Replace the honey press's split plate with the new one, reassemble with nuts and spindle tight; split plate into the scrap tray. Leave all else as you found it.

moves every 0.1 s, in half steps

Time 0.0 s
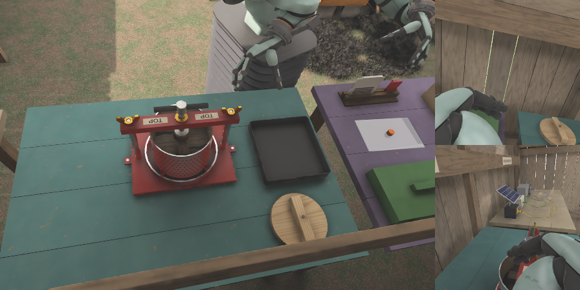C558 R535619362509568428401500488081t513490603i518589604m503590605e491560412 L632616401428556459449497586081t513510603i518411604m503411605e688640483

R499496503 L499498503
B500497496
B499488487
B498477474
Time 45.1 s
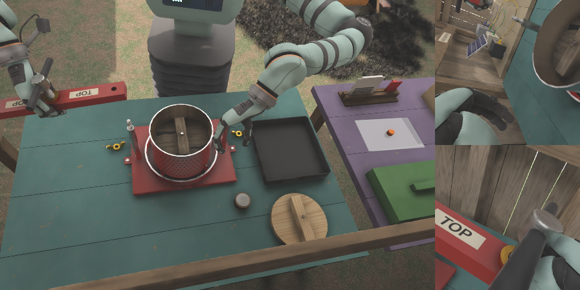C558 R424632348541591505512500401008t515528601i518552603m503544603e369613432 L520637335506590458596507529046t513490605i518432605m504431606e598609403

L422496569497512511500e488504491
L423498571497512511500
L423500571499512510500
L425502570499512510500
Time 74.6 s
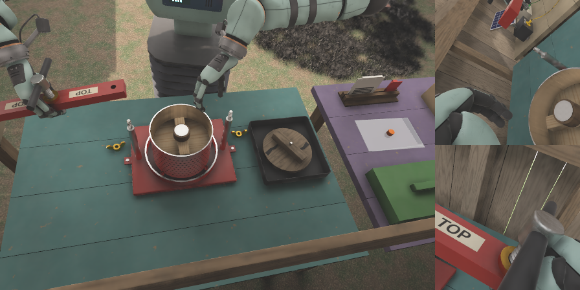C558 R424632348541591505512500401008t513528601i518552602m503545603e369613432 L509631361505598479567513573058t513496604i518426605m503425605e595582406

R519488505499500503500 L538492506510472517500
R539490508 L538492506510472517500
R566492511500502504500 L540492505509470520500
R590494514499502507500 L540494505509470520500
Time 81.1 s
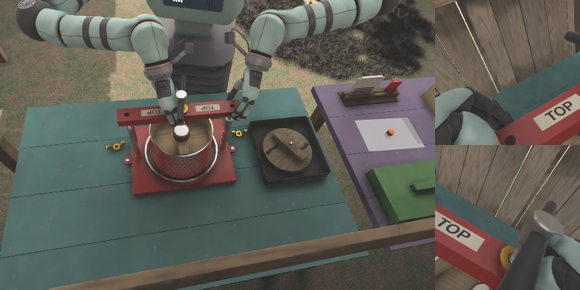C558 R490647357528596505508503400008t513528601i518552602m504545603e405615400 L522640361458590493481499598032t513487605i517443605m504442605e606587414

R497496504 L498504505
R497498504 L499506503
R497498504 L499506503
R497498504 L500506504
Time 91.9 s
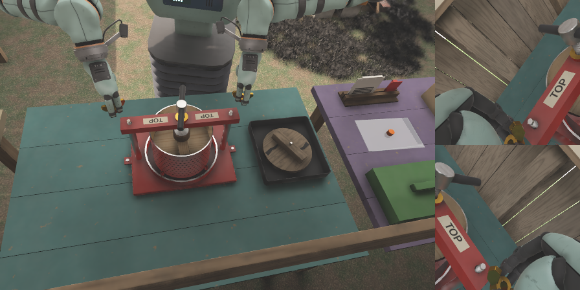C558 R455636353500600500538500407012t513527604i518550605m504553605e385607413 L526635367500600501501499600010t514473604i518454604m503449606e597577410

R539516483498498501500 L472518470
R520510498 L488512491498502501500
L497502502
R500496504499500498500
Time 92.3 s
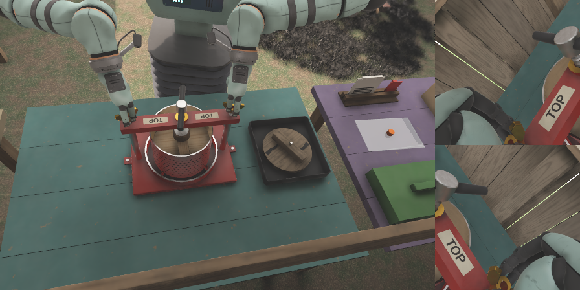C558 R460638350499600500538500408012t513527604i518550605m504553605e389609409 L522638362500600500502500600010t514473604i518454604m503449606e593579406

hold
Rt503516494m500494498
Lt500484495i499507498m500511495
L501498502
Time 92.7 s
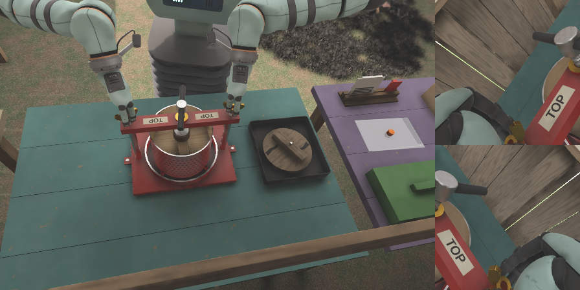C558 R460638350500600500539500408012t513527604i518550605m503552605e389609409 L522638362500600500502500600010t514473604i518454605m503449606e593579406

R499498503 L501498502
hold
hold
R500502504 L498500501
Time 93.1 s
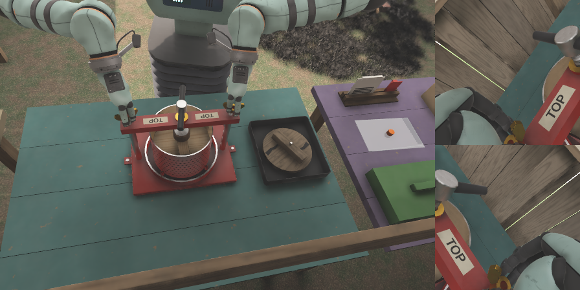C558 R460638350500600500538500408012t514527604i518550605m503552605e389609409 L522639362500600500502500600009t514473604i517454605m502449606e593580406

R500506504 L498504501
R500508504 L498506501
R501506506 L499504503
R500504504 L499504503
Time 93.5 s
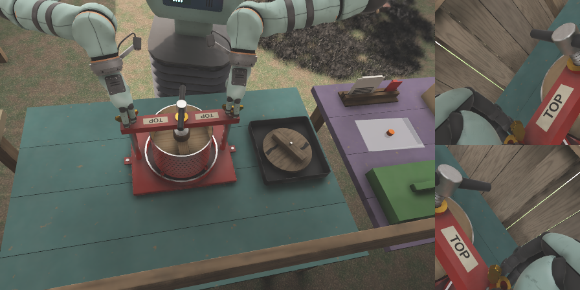C558 R460641351500600500538500408012t514527604i518550605m503552605e388610410 L521640362500600500502500600009t514473604i517454605m502449606e593580405

R502504503 L499504503
R502504503 L501502502t499484494i500507497m502511494
R501502502 L503502501
R501500502 L501500502
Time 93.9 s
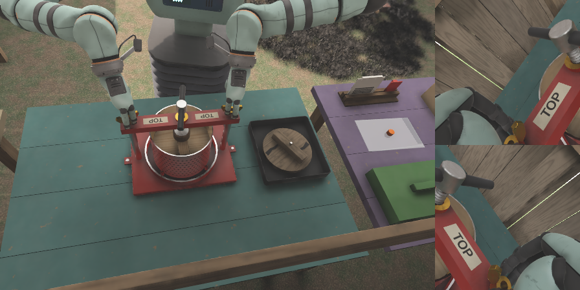C558 R460642351500600500538500408012t514527604i518550605m503552605e388611410 L521641362500600500502500600009t514474605i518455605m503451605e593581405

Lt498483494i500505498m501509496
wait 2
R501496502t500508498i499495498m500497499 L501496502t499491498i499503499m501505498
Rt500499500i500499500m500499500 L501494502t500501500i499500500m500501500
R501494502i500501500m500501500 L501494502i500499500m500499500
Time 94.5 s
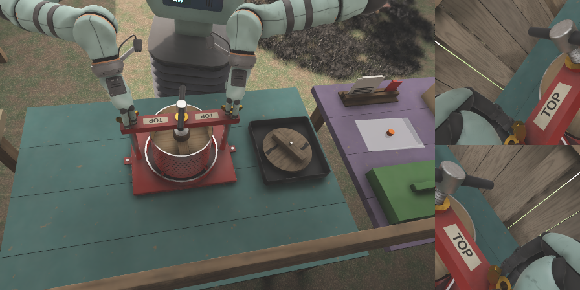C558 R460642351500600500538500408014t513525604i518551605m503552605e388611410 L521641362500600500502500600012t514476605i518454605m503449606e593581405

R499492503t500499500i500502500m500502500 L501492502t500501500i500498500m500498500
R500492504t500499500i500502500m500503500 Lt500501500i500498500
R502490503t500498500i500503500m500503500 L504492503t500502500i500497500m500497500
R510490497t500492500i500510500m500508500 L513492499t499508499i500487500m500492500
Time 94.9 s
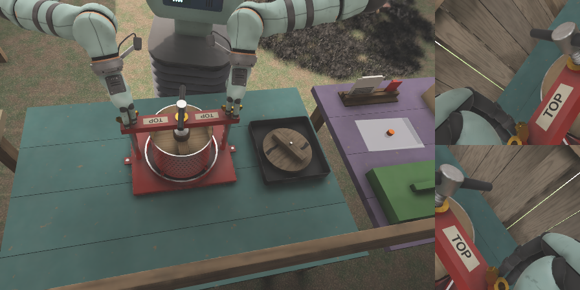C558 R460641351500600500538500408019t513523604i518554605m503556605e388611410 L522640362500600500502500600017t515478605i518450605m503447606e593581405

R518490492500498500500t500486500i500515500m500513500 L524494493t498515499i500479500m500487500
R525492488t499485500i500516500m500515500 L529496482t498521499i500478500m500483500
R532496484 L524496473t499512500i500487500
R530496476 L518496467t499503500i500495500
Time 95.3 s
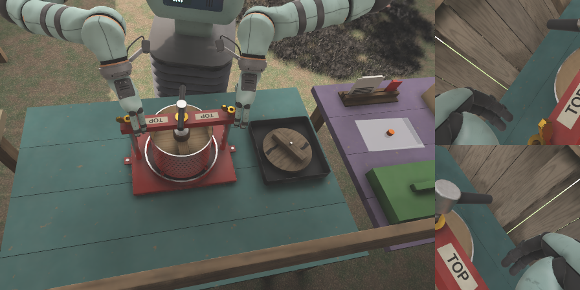C558 R466640347500600500539500408051t512507604i518570605m503571605e393610406 L527640357500600500502500600054t513496604i518428605m503430606e597582407

R524496468 L509496463
R509498458 L488496458
R489498451t501503500 L469498460t500495500m501500500
R465498462t500504500 L453500481t501494500
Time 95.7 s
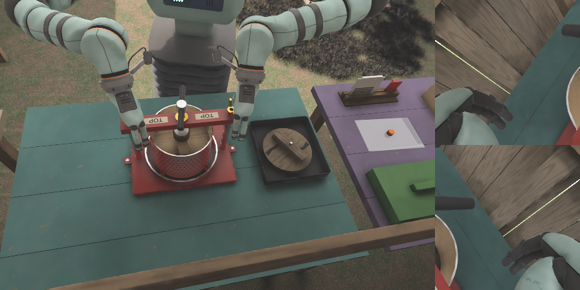C558 R467640338500600500539500408054t514505604i518571605m503572605e399611403 L524640348500600501502500600054t511495604i518428605m503428606e593584404

R447498484t499504500 L445498508
R444498515t498503500 L455496534t503496501e471484489
R456496543t498502500 L473496554
R482496558t497500500 L504496560
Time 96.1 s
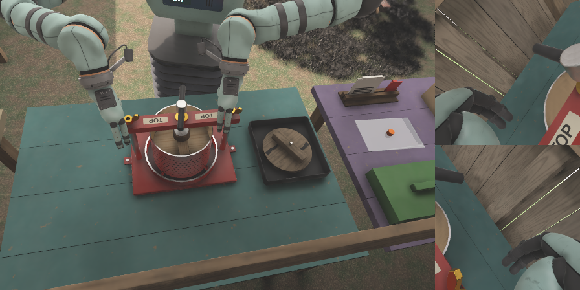C558 R457640341500600500539499408049t513510604i518571605m503572605e391611408 L516640355500600500502500600048t512488605i518428605m504428606e587581402

R512498558 L532498549t503502500
R539498540t499497500 L551498522500498500500t501504500
R556498519t500496500 L559500494t500505500
R556498489 L547500469
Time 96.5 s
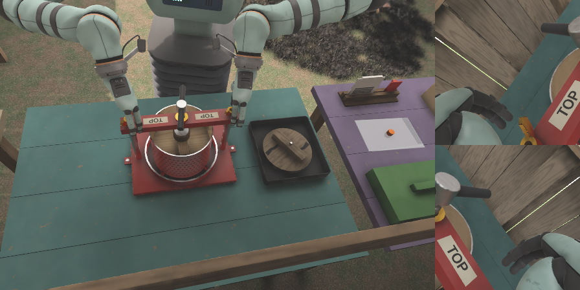C558 R465640348500600500539500408052t509507604i518571605m503572605e391610407 L526640358500600500501500600052t517493605i518428605m504428606e595581407

R545498466t503498500 L526498453t496503499
R518496451t504501501 L497498449
R489498449t504503501 L470498455t496497499
R462498462t502504501 L449498478t498495500
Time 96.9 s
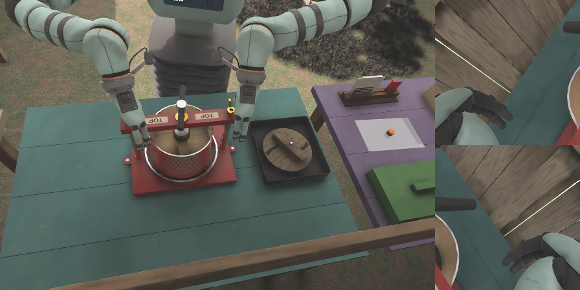C558 R467640338500600500539500408055t515504605i518571605m503572605e399611403 L524640348500600501501499600055t511496604i518428605m504428606e593583404

R445498483t500505500 L442496507t500495500
R443496513t498504500 L453496535t502496501
R456498541 L473496554t504498501
R481496556t496500500 L503496558
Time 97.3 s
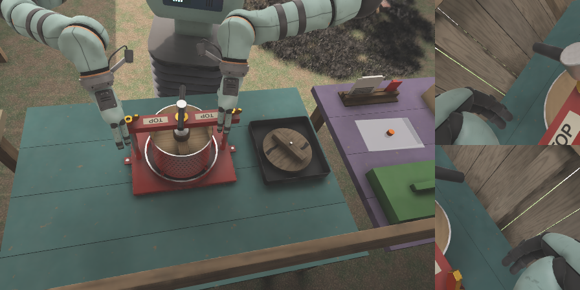C558 R457640341500600500539500408049t514511605i518571605m503572605e392611407 L516640355500600500502500600049t511490605i518428605m504428606e587581401

R509496557 L530498550t503502500
R537498541t498497499 L550498524t502503500
R556498522t500496499 L558498497t500503500
R558498493e544508468 L548500471t499503500
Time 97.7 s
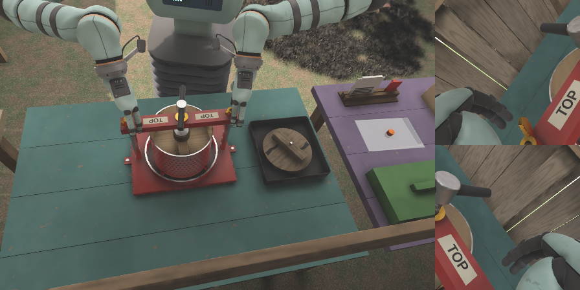C558 R464640348500600500539500408052t509507604i518571605m503572605e391610408 L526640358500600500502500600052t516493605i518428605m504428606e595581407

R546498467t503498500 L528500452t497502500
R518498451 L497498446t496500500
R491498448t503502500 L470496455
R464498461 L449498478t498496500
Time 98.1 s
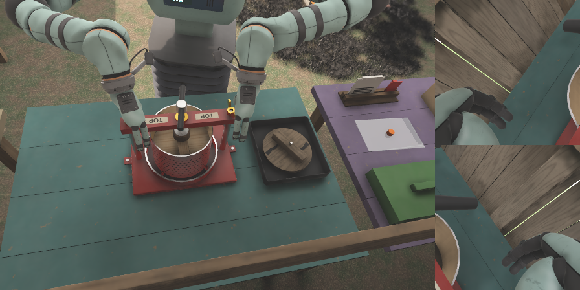C558 R467641338500600500539500408055t514504604i518571605m503572605e399612403 L525640348500600501501499600055t511496604i518428605m504428606e593584404

R446496482t500504500 L441496506t500495500e451490475
R442496512t499504501 L452496534t502496500
R454498537t498503501 L473496554t503498500
R480498555t497501501 L501496559t504500500
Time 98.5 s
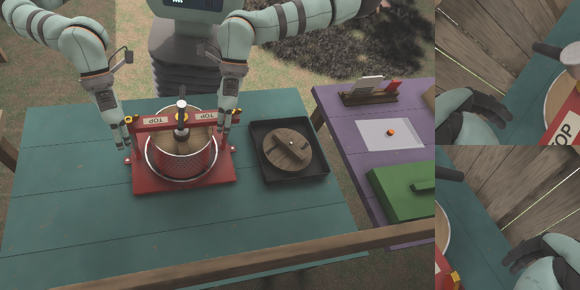C558 R457641341500600500539500408049t514510605i518571605m503572605e392612407 L516640355500600500502500600049t511490604i518428605m504428606e587581401

R507498558t497499500 L530498550
R536496544t498497500 L550498527t502503500
R555498524t499496500 L557498500
R556498494t501496500 L548500471t499504500
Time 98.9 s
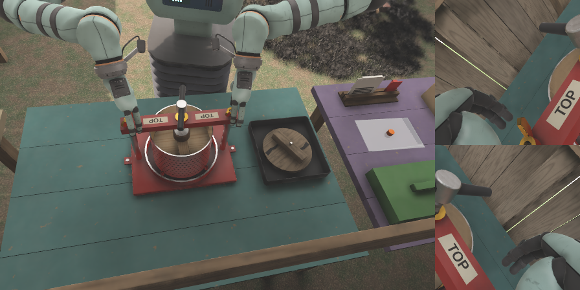C558 R464641348500600499539499408052t509507605i518571605m503572605e391611408 L526640359500600500502500600051t516492604i518428605m504428606e595581407

R546498467t503498500 L530500451t497503500
R521498452 L500498447t496500500
R494498448t503503500 L472498454
R466498460t502504500 L451498477t498496500
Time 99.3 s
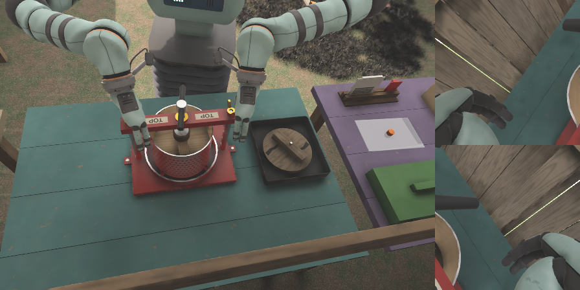C558 R467641338500600500539500408055t514504605i518571605m503572605e399612403 L525641348500600501501499600056t511497604i518428605m504428606e593583404

R447496479t500504500 L441496506t500495500
R444496511t499504499 L451496532t502495500
R452498536t497503499 L470496553t504497500
R477498552 L501496559
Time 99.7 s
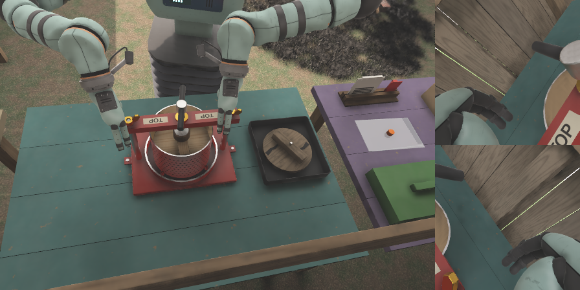C558 R457641341500600500539500408048t514511604i518571605m503572605e392612407 L516641355500600500502500600048t511489604i518428605m504428606e587581401

R506498559t497498500 L528498551t503502500
R535496547t498496500 L549498525t502503500
R553498525t499495501 L557498500t501504501
R557498495t501496501 L549500473t499504501
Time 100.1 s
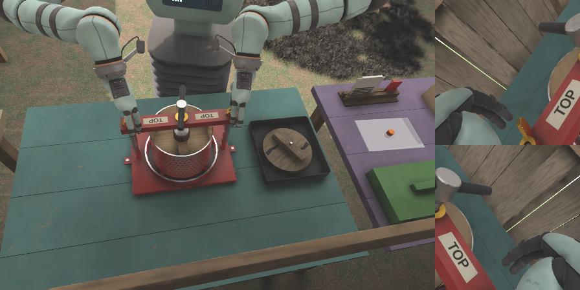C558 R464641348500600499539499408053t509507604i518571605m503572605e391611408 L526641359500600500502500600052t517493605i518428605m504428606e595581407

R548498471t503497501 L531500453t497503500
R524498452 L501498449t496500500
R497498446t504503500 L472498454t496497500
R468498459t502505500 L451498475t497495500
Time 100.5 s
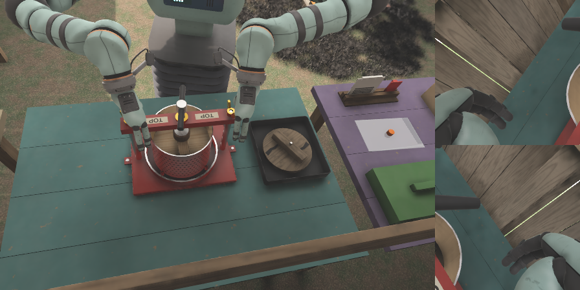C558 R468641338500600500539500408056t514503605i518571605m503572605e399612403 L525641348500600501502499600056t511497604i518428605m504428606e593583404

R446498478t500506500 L442496503t500494500
R442496507 L451496532t502495500e467486486
R451496535t497503500 L469496552t504497500
R475496553 L498496558
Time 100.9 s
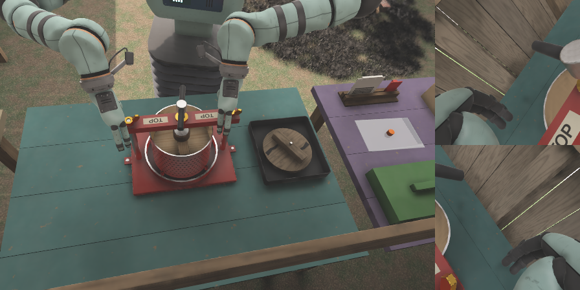C558 R457641341500600500539500408049t514510605i518571605m503572605e392612407 L516641355500600500502500600048t511489604i518428605m504428606e587581401

R504498560t497499500 L527498552t503502500
R533498546t498497500 L548498528t502503500
R553498525 L557498503t501504500
R553498500t501496500 L547500478t499504500
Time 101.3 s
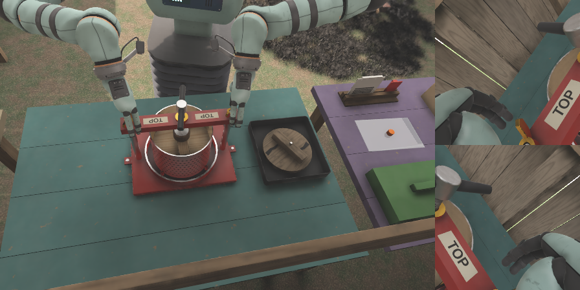C558 R463641348500600499539499408051t509508604i518571605m503572605e391611408 L525641359500600500501500600051t516492604i518428605m504428606e595581407

R542498481t503497500 L531500465t497503500
R526498472t504499500 L512498464t496501500
R511496471t504502500 L496498468t496498500
R501498474 L489496476t497495500
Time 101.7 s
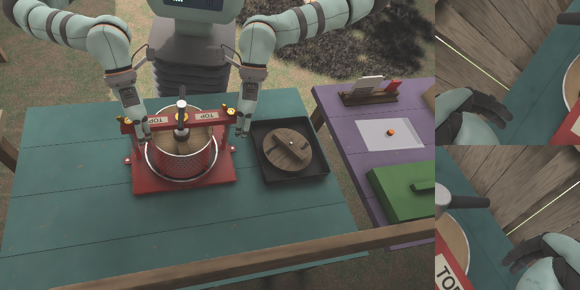C558 R468641343500600500539500408060t513500604i518571605m503572605e397611404 L527641352500600500502500600060t512501604i518428605m504428606e595583406

R497498479t502508500 L487496482t498491500
R494498481t500510500 L487498485t500489501
R493498483t499511500 L488498486t502488501
Rt497513500 L491498491t505487501
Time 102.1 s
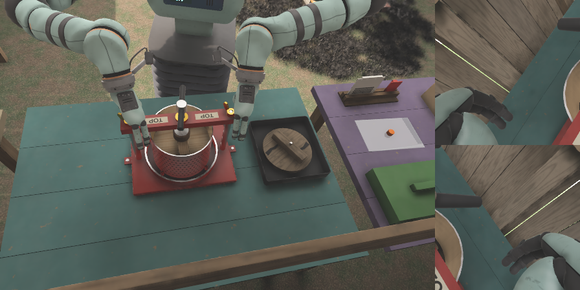C558 R468641340500600500539500408059t517500604i518571605m503572605e399612403 L525641350500600500502500600061t507502604i518428605m504428606e593583404

Rt496514500 Lt507484501
Rt495516499 Lt508482501
Rt494517499 Lt509481500
Rt493518499 Lt510479500
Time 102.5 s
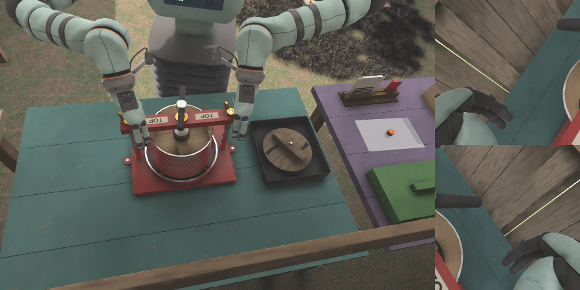C558 R468641340500600500539500408057t517502604i518571605m503572605e399612403 L525641350500600500502500600059t507500604i518428605m504428606e593583404

Rt492518499 Lt511479499
Rt492518499 Lt511478499
Rt492519499 L492496491t512478499
Rt492520498 L490496490t512477498
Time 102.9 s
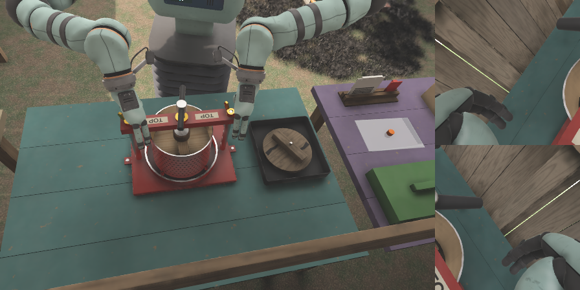C558 R468641341500600500539500408057t515503604i518571605m503572605e399612403 L526641351500600500502500600057t509498604i518428605m504428606e593583404

Rt492521498 L487498489t512477498
Rt492522498 L484498488t513476498
Rt492522498 Lt514476498
Rt492522498 Lt515475498
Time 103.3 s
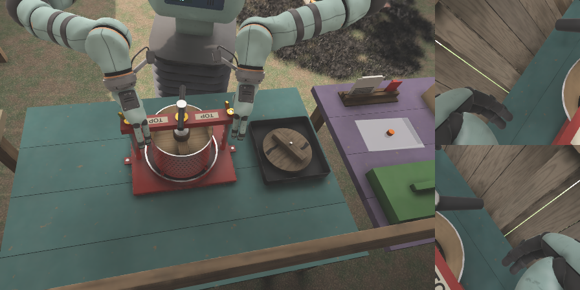C558 R468641341500600500539500408055t514504604i518571605m503572605e399612403 L525641351500600500503500600056t508497604i518428605m504428606e592583403

Rt492522497 Lt515474497
Rt492523497 Lt516473497
Lt517472497
Lt517472496
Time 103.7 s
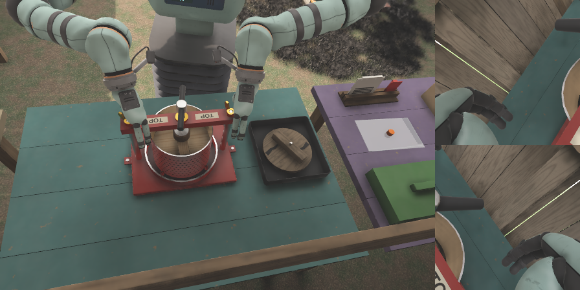C558 R469641341500600500539500408054t513505604i518571605m503572605e399612403 L525641351500600500503500600056t509496604i518428605m504428606e592583403

R491500491t492518498i499505500m500505500 L490498490t518471496
R495500498 L499498494
R495500507t492516499 L504496500t518471495
R494498515t493514499i500502500 L506494506t516472495
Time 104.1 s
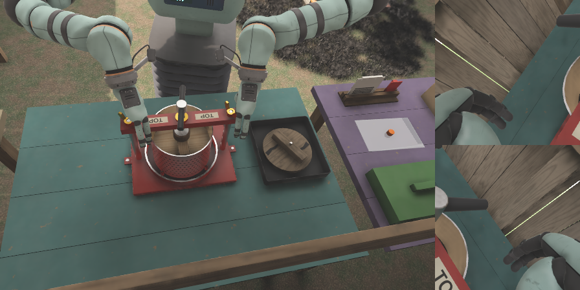C558 R469641343500600500539499408052t510511605i517576605m503576605e398612403 L527641352500600500503500600051t516491604i518428605m504428606e594583405

R492486514t495510499 L504484507
R492466507t497505499 L499466503
R497442502t498500499 L498450501497498499500t509481496
R499418503497500499500t498497500 L506440503491498500500t508484496
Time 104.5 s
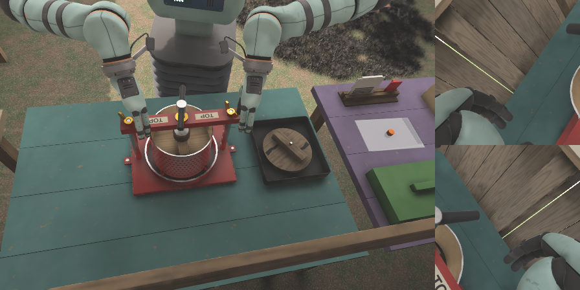C558 R469632344500600500539499408048t507516604i518577605m503576605e397607404 L529634352500600498502502600033t524474602i518428605m504428606e596580408

R515416503491500496500t504489501 L521446509485498502500t500499500
R546436500480502493500t505488501e526490485 L540460514478500501500t490517503
R569458496471502489500t505490500e533510481 L554470515473500501500t488521503
R576476492468502488500 L560476512473500501500t491517502
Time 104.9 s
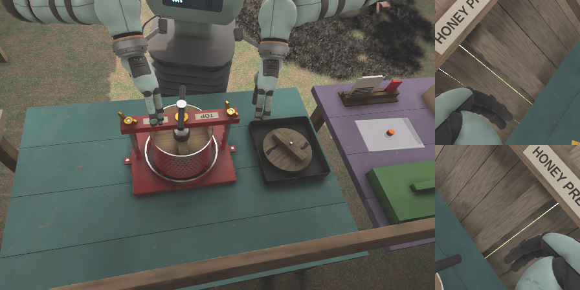C558 R479620342507598483537482409060t512504605i518577605m503577605e402603401 L538626354499598481502519598046t516487604i518428605m504428606e605579416

R575486490467502486500 L557476512472500500500
R570492490467502486500 L554480511472498500500t498504500
R568494494467502486500t501499500 L547480510475498500500
R567504497470502487500 L540482510479500500500
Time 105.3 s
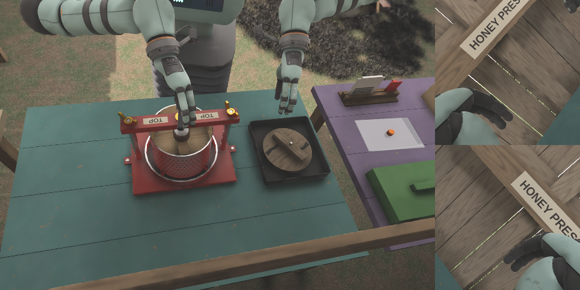C558 R496619339515590460533457416062t512502605i518577605m503577605e411608397 L550622355499592462501538592052t513493605i518428605m504428606e615582429

R556520501476500490500 L528486509486500499500
R530534504 L512492505493500499500
R510544506
R500542504
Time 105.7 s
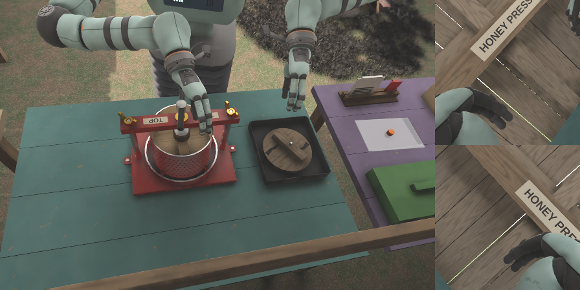C558 R502627339518587453532450419062t513502605i518577605m503577605e416616396 L553621355499591457502543590052t513493605i518428605m504428606e617583433

R488530500
R475514491
R465502487
R458498491
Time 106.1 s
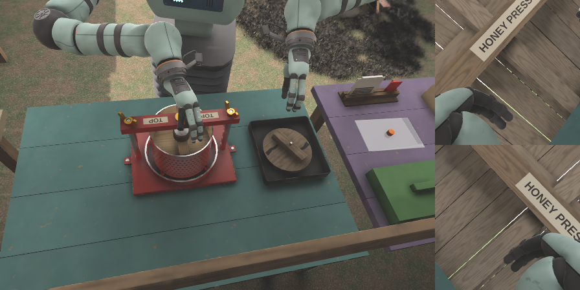C558 R497631337518587454532450419062t514502605i518577605m503577605e413619398 L553621355499591458502542591052t513493605i518428605m504428606e617583434

R455496498
R456496504t499500500
R458498512e463494516
R461498520
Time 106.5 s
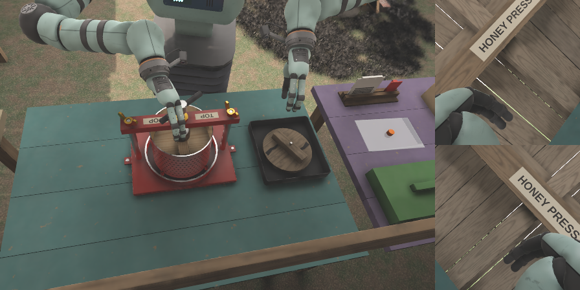C558 R488631338518587453531450419062t514502605i518577605m503577605e404619401 L552621355499591458502542591052t513493605i518428605m504428606e617583433

R466498526t498499500
R472500527
R478500526
R482500526t497495499
